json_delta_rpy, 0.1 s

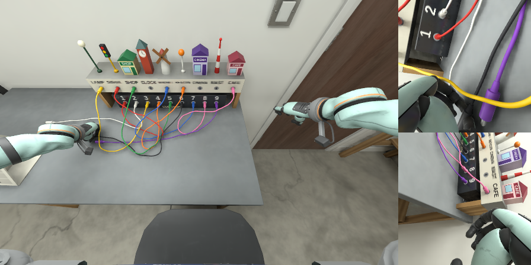R 478 -315 128, 31 -30 -90, 69 72 0, 23, tips 13 15 90, 13 64 91, 5 37 62. L 482 468 0, 9 41 -91, -98 20 -1, 3, tips 15 -27 90, 16 -47 91, 6 -37 58. Base. Head 0 46. Camera 167 0 502, 55 0 -83, 0 -100 0

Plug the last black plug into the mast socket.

{"right": {"position": {"x": 0.4, "y": 0.3, "z": -0.1}}, "left": {"position": {"x": -3.8, "y": 0.1, "z": 7.8}, "grip": 0.00}}
